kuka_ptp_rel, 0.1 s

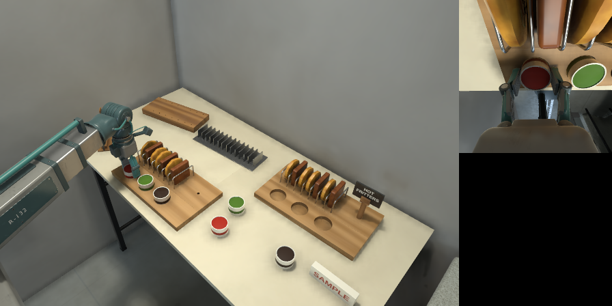R joints -18 93 59 59 0 -92 17, 598 183 819, 0 0 -100, 2 -100 0, 52. Torso joints 531. Base. Camera 224 -673 1636, 54 54 -65, 70 -71 0

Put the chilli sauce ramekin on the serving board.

PTP_REL {A1 0.00, A2 -0.05, A3 0.0, A4 0.0, A5 0.01, A6 0.03, A7 0.00}
GRIP(61.6)
